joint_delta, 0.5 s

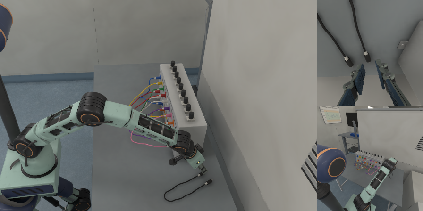R joints 25 45 16 78 12 34 -45, 729 -100 917, 46 19 -87, -36 93 1, 28. Torso joints 309. Base. Camera 336 -885 1972, 17 75 -64, 98 -18 5

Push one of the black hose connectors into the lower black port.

R509526509508501467478500
